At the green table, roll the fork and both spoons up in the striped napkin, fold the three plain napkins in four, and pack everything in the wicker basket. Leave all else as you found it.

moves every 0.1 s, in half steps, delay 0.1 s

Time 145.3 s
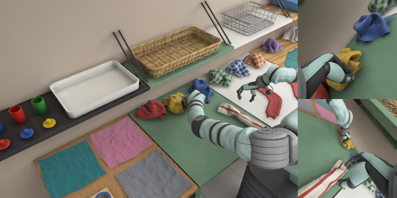C542 R614727500500600500413500549041t512513605i518566605m504566606e708693491 L541754515495599513537514408000t512471605i516460605m505459606e537694415

L525460434500512500500e444500446
L523460433501512498500e449498449
L521462434499510497500e455496451
L519462438498510499500e461492457
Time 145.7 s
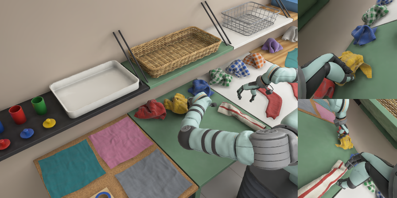C542 R614727500500600500413500549041t512513605i518566605m504566606e708693491 L546747503496599514530515406000t512471605i516460605m505459606e528694406

L519456443500512500500
L517450446500514500500
L516446448500514500500
L515442450500514500500
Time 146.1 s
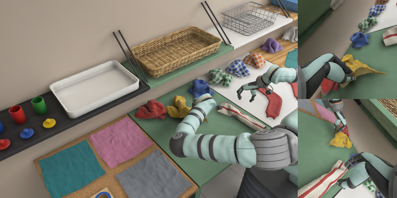C542 R614727500500600500413500549041t512513605i518566605m504566606e708693491 L550736489497599515520515403000t512471605i516460605m505459606e518690395

L512438452500514500500
L512434457501514498500
L513432460501514498500
L511430463502514501500e474450481
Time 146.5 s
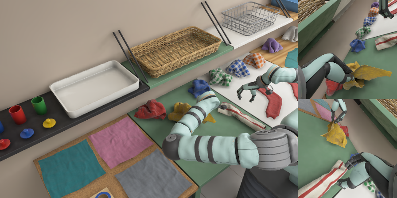C542 R614727500500600500413500549041t512513605i518566605m504566606e708693491 L553725481498599516511516402000t512471605i516460605m505459606e513685390

L509430469502514501500
L506428474501514498500
L503428479503512499500
L502428481504508500500
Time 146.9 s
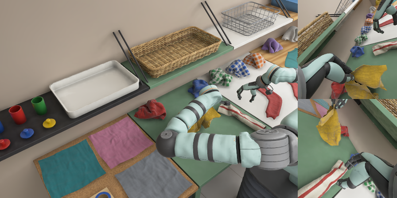C542 R614727500500600500413500549041t512513605i518566605m504566606e708693491 L555710474500598518501518402000t512471605i516460605m505459606e508675385

L504428482503508499500
L504428482503510499500
L503426484504510500500
L504424487504508500500
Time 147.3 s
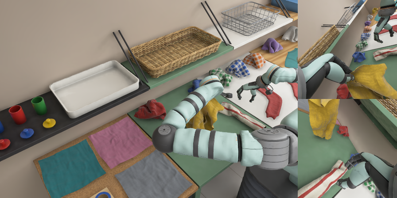C542 R614727500500600500413500549041t512513605i518566605m504566606e708693491 L555694470502598520495521402000t512471605i516460605m505459606e506665382

L503422488504508500500
L503424490504508500500
L502430492503508499500
L501438494503508499500
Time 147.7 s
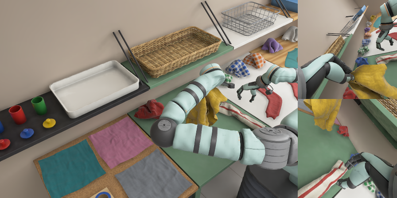C542 R614727500500600500413500549041t512513605i518566605m504566606e708693491 L556678468503597524488524404000t512471605i516460605m505459606e505655380

L500456496
L499472497503502499500
L501486498
hold
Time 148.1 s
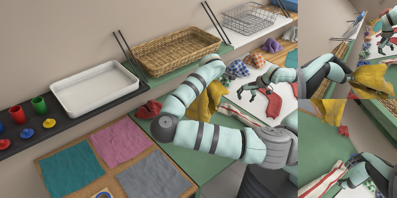C542 R614727500500600500413500549041t512513605i518566605m504566606e708693491 L556668468504597525485526405000t512471605i516460605m505459606e505649379

hold
hold
hold
L501498498
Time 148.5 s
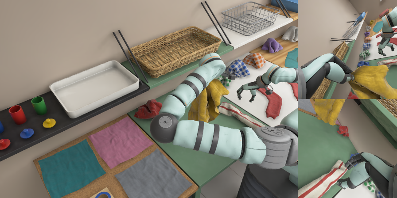C542 R614727500500600500413500549041t512513605i518566605m504566606e708693491 L556668468505597526485526405000t512471605i516460605m505459606e505649379

L501500498
hold
hold
hold
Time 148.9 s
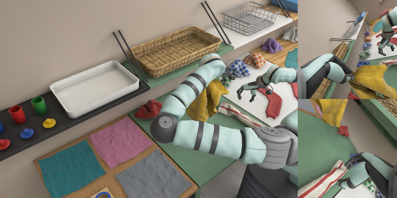C542 R614727500500600500413500549041t512513605i518566605m504566606e708693491 L556668468505597526485526405000t512471605i516460605m505459606e505650379

hold
hold
hold
hold
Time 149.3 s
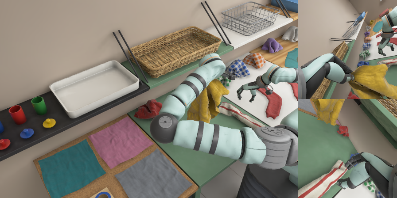C542 R614727500500600500413500549041t512513605i518566605m504566606e708693491 L556668468505597526485526405000t512471605i516460605m505459606e505650379

hold
hold
hold
hold
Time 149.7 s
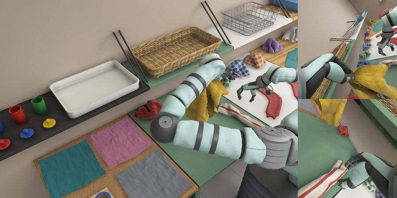C542 R614727500500600500413500549041t512513605i518566605m504566606e708693491 L556668468505597526485526405000t512471605i516460605m505459606e505650379

hold
hold
hold
hold
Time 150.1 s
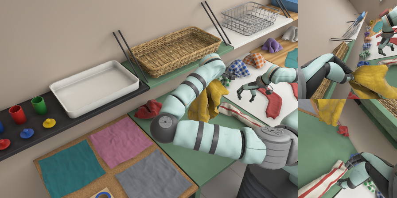C542 R614727500500600500413500549041t512513605i518566605m504566606e708693491 L556668468505597526485526405000t512471605i516460605m505459606e505650379

hold
hold
hold
hold
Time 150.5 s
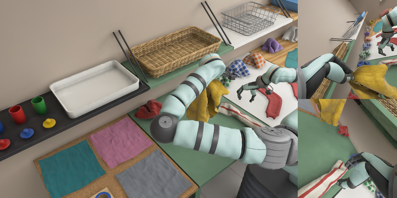C542 R614727500500600500413500549041t512513605i518566605m504566606e708693491 L556668468505597526485526405000t512471605i516460605m505459606e505650379

hold
hold
hold
hold
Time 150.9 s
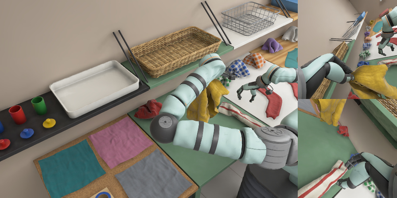C542 R614727500500600500413500549041t512513605i518566605m504566606e708693491 L556668468505597526485526405000t512471605i516460605m505459606e505650379

hold
hold
hold
hold
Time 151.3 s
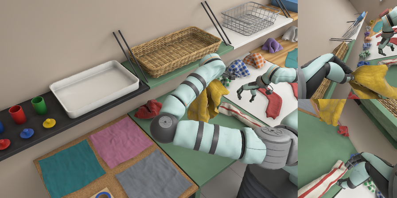C542 R614727500500600500413500549041t512513605i518566605m504566606e708693491 L556668468505597526485526405000t512471605i516460605m505459606e505650379

hold
hold
R499496497497500501500t500498500i500502500m500502500 L501494498
R496496498493502505500t500493500i500507500m500507500 L501492498
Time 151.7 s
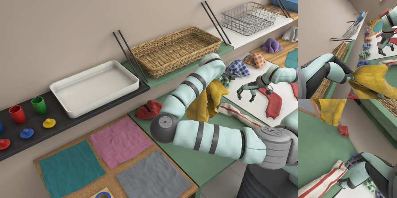C542 R614727500500600500413500549041t512513605i518566605m504566606e708693491 L556668468505597526485526405000t512471605i516460605m505459606e505650379

R494496499487504509500t500488500i500512500m500512500 L501490498
R490496497480506513500 L501486498
R488496497476506517500 L501482498
R485494495474508521500 L502482496
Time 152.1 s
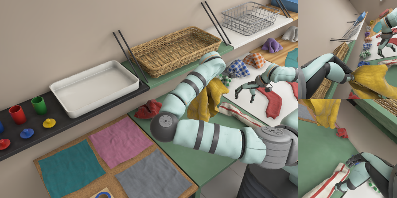C542 R611727500490598485415499552064t512502605i518578605m504578606e709694490 L556666468505597526485526405000t512471605i516460605m505459606e505648379

R482494496473508520500 L502482496
R482496496473508520500 L501480498
R480498495473508520500 L501480498
R478498494471508519500 L501482498
